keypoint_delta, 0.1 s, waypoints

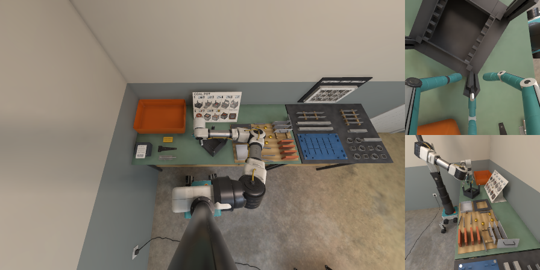R -23 1075 405, 0 100 0, -71 0 -70, 46, tips 0 -30 200, 26 15 199, -25 14 199. Base. Camera 1975, 0 92 39, 100 0 0

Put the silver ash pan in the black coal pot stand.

R500470501504500500496500496t500501500i501500500m500500500 B500500500
